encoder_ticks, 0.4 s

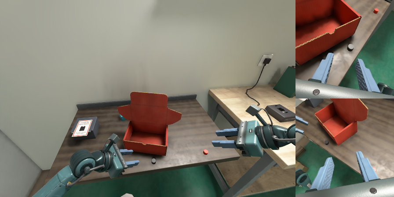R joints -17 37 34 131 -100 84 -33, 360 -309 230, 53 53 -66, 71 -70 0, 45. L joints 15 30 -42 114 -132 54 -20, 404 10 102, 33 -70 -63, -91 -42 0, 45. Torso joints 473. Base. Head -8 36. Camera 116 -13 616, 80 -12 -59, -14 -99 0
1851,2463,2431,3544,907,3008,1669,45,2214,2389,1568,3348,546,2663,1826,45,473,0,0,2048,1953,2456

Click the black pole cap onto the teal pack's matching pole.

1852,2463,2430,3545,906,3008,1669,45,2265,2259,1487,3177,532,2613,1750,45,473,0,0,2048,1954,2457
